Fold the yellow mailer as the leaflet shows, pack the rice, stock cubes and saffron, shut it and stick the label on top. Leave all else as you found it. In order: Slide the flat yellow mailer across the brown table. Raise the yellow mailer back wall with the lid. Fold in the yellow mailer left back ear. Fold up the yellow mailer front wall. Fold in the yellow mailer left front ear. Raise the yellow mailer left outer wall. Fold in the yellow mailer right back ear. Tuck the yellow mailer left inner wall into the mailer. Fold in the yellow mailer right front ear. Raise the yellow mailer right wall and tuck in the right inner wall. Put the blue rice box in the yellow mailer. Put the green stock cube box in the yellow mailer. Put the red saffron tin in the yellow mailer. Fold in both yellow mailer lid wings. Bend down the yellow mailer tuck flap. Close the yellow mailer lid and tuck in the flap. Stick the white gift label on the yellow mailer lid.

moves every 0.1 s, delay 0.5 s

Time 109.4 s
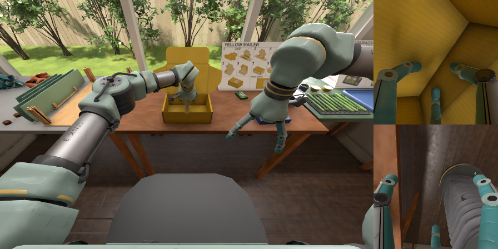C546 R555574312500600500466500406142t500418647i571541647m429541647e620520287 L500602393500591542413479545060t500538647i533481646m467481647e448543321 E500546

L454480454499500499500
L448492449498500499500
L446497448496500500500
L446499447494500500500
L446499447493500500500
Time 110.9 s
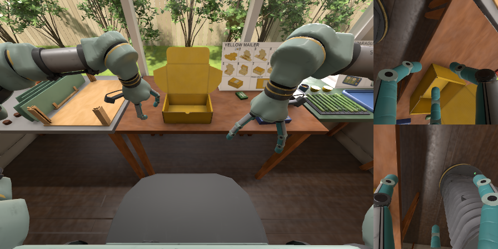C546 R555574313500600500466500406142t500418647i571541647m429541647e620520287 L456577346500595530413485548060t500538647i533481646m467481647e394523301 E500546

L448499448492500501500
L448499448492500501500
L448499448492500501500
L448499448492500500500
L448499448492500500500
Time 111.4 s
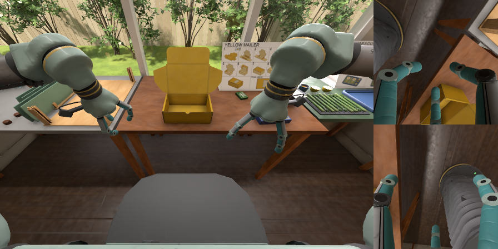C546 R555574313500600500466500406142t500418647i571541647m429541647e620520287 L434577325501598520413491549060t500538647i533481646m467481647e375525282 E500546

L447499448492500500500
L447499448492500501500
L457499457493500501500
L473499473
hold
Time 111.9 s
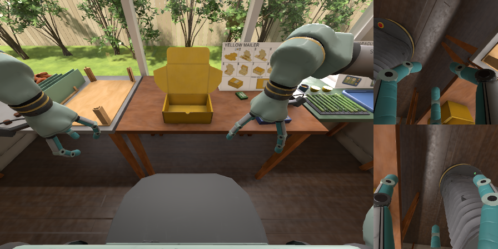C546 R555574313500600500466500406142t500418647i571541647m429541647e621520287 L413577304500600510413496549060t500538647i533481646m467481647e361532258 E500546

L497498497
hold
hold
L501499499500500500500
hold
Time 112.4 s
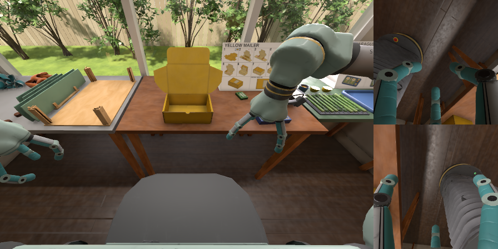C546 R555574313500600500466500406142t500418647i571541647m429541647e621520288 L396577287501600501413500550060t500538647i533481646m467481647e355544237 E500546

R501498498
R502498497
L500498499
hold
hold
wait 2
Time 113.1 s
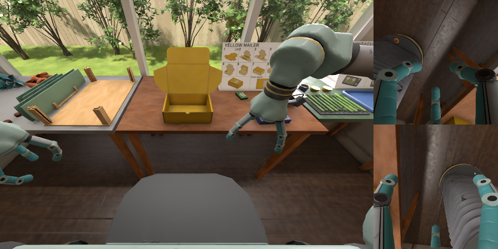C546 R555574313500600500466500406142t500418647i571541647m429541647e621520287 L396577287500600500413500550060t500538647i533481646m467481647e355545236 E500546

B505496503
B515490508
B528481515
B540474520
B549468524
B554466527
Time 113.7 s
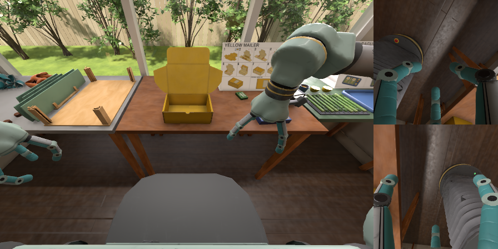C546 R556574313501600500466500406142t500418647i571541647m429541647e621520288 L396577287500600500413500550060t500538647i533481646m467481647e355545236 E500546

B556465529
B554466528
B549468525
B541473521
B530480516
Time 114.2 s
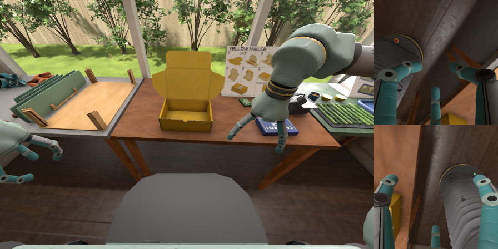C546 R556574313500600500466500406142t500418647i571541647m429541647e621520287 L396577288500600500413500550060t500538647i533481646m467481647e355544237 E500546

B518488509
hold
hold
hold
hold
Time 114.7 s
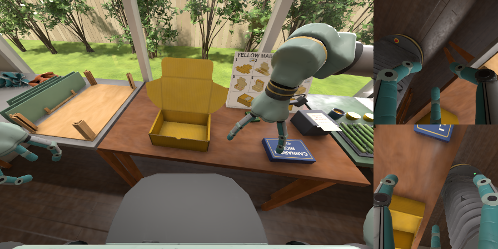C546 R555574312500600500467500406142t500418647i571541647m429541647e620519286 L395577286500600500413500550060t500538647i533481646m467481647e354545234 E500546

hold
hold
hold
hold
R512499498500507500500t500501500i499499500m501500500
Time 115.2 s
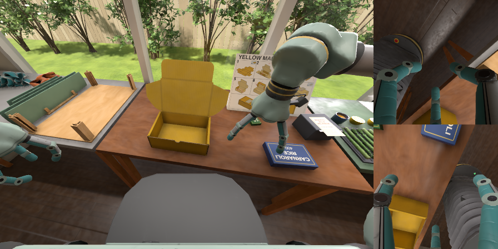C546 R556574313500600500466500406142t500418647i571541647m429541647e621520288 L396577287500600501413500550060t500538647i533481646m467481647e355545236 E500546

R524501499500515500500
R535502500500522500500
R538502499500524500500
R538502499500524500500
R537501499500523500500
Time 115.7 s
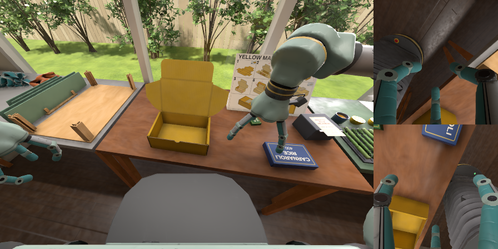C546 R556574312500600500466500406142t500418647i571541647m429541647e621520287 L396577287500600500413500550060t500538647i533481646m467481647e355545236 E500546

R537501499500523500500
R537501499500524500500
R538502499500524499500
R538502499500524499500
R538502499500524499500
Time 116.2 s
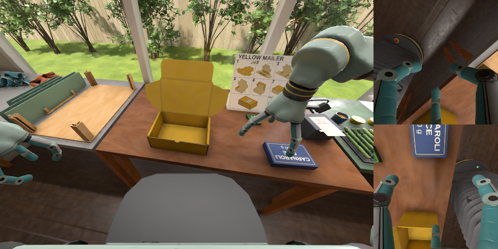C546 R570575313500600500438500421142t500419647i570540647m430541647e630524277 L396577287500600500413500550060t500538647i533481646m467481647e355545236 E500546

R537501499500524500500
R537501499501524500500
R537501499501524500500
R537502499500523499500
R537503498500523499500
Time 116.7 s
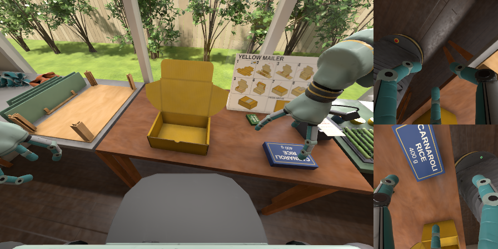C546 R585576313500600499416500446142t500419647i570540647m430541647e637529267 L396577287500600500413500550060t500538647i533481646m467481647e355545236 E500546

R537505499500523499500
R535508499500524500500
R528517499500523500500
R519524499500520500500
R510522499500514499500
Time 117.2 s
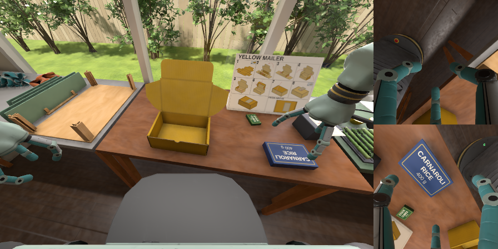C546 R600577313500600500403500476142t500419647i570540647m430541647e641533258 L396577287500600500413500550060t500538647i533481646m467481647e355545236 E500546

hold
hold
hold
hold
hold
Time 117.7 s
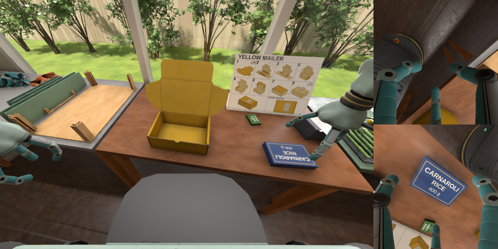C546 R610584313500600500400500506142t500419647i570540647m430541647e643539252 L395577287500600500413500550060t500538647i533481646m467481647e355545236 E500546

R500499499
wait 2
R500518501
R500536501
R500552501
R501555500t500504500i497498500m503498500e500511500
R500549500t500504501i494497502m506497502
R500539499t500515504i480489505m519489505
